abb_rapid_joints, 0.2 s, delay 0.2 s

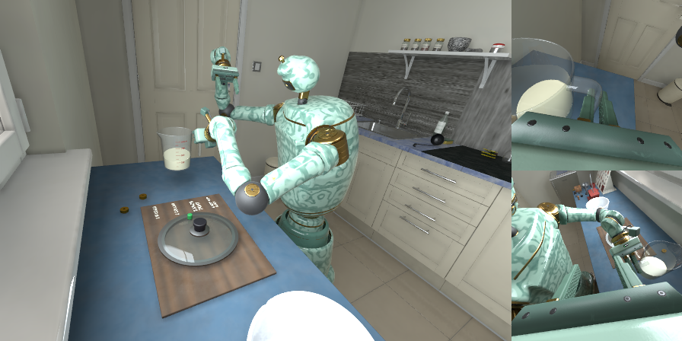R joints 92 34 -17 109 -102 127 -56, 415 -137 406, -13 81 -57, 99 16 1, 62. L joints 80 25 -59 117 -141 69 -4, 530 -68 203, 37 -78 -50, -91 -40 -4, 10. Torso joints 184. Base. Camera 536 885 526, -24 -88 -42, -97 21 12
T_ROB_R: MoveAbsJ [91.7,33.8,-17.1,108.9,-102.3,126.5,-55.8], vmax, fine, tool0;
T_ROB_R: g_MoveTo 61.6;
T_ROB_L: MoveAbsJ [79.9,25.2,-59.1,117.1,-140.6,69.4,-3.6], vmax, fine, tool0;
T_ROB_L: g_MoveTo 9.8;
Set_torso [184.3];
Set_base [0.0,0.0,0.0];

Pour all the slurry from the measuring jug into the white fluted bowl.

T_ROB_R: MoveAbsJ [92.0,33.7,-17.4,108.9,-102.3,126.7,-55.6], vmax, fine, tool0;
T_ROB_L: MoveAbsJ [80.0,25.4,-59.2,117.6,-141.3,69.4,-3.6], vmax, fine, tool0;
T_ROB_L: g_MoveTo 0.0;
Set_base [-12.0,43.3,9.2];
